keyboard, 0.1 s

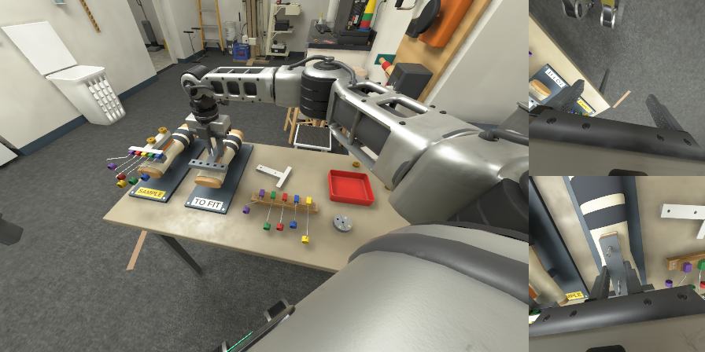R -156 363 444, 0 100 0, 98 0 -21, 25. L -345 190 58, 0 100 0, -86 0 -51, 110. Base. Head -31 47. Camera 1285, 0 73 68, 100 0 0

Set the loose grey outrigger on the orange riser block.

R> f1 z15
